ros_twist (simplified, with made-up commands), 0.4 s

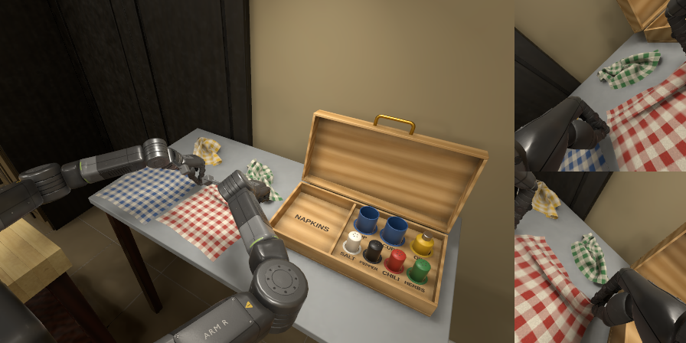R 653 -59 52, 10 0 -99, 99 14 10, 0, tips 15 36 125, 23 47 125, 6 48 126, -10 43 56, -22 42 51. L 655 174 52, 10 0 -99, -98 14 -10, 0, tips 14 -45 124, 24 -46 124, 5 -49 125, -10 -43 56, -22 -42 51. Base. Camera 93 -440 724, 66 43 -62, 54 -84 -1

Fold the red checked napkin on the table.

right_twist: {linear: {x: -0.007, y: 0.002, z: 0.008}, angular: {x: 0.00, y: -0.01, z: 0.00}}
right_gripper: {position: 0.000}
right_thumb: {thumb_x: 0.000, thumb_y: 0.000, thumb_z: 0.000}
right_index: {index_x: 0.000, index_y: 0.000, index_z: 0.000}
right_middle: {middle_x: 0.000, middle_y: 0.000, middle_z: 0.000}
right_ring: {ring_x: 0.000, ring_y: 0.000, ring_z: 0.000}
right_little: {little_x: 0.000, little_y: 0.000, little_z: 0.000}
left_twist: {linear: {x: -0.008, y: 0.000, z: 0.008}, angular: {x: 0.00, y: -0.01, z: 0.00}}
left_gripper: {position: 0.000}
left_thumb: {thumb_x: -0.003, thumb_y: 0.025, thumb_z: 0.010}
left_index: {index_x: 0.007, index_y: -0.017, index_z: 0.006}
left_middle: {middle_x: 0.002, middle_y: -0.012, middle_z: 0.007}
left_ring: {ring_x: 0.001, ring_y: 0.004, ring_z: 0.015}
left_little: {little_x: 0.001, little_y: 0.004, little_z: 0.011}
cmd_vel: {linear: {x: 0.000, y: 0.000}, angular: {z: 0.000}}
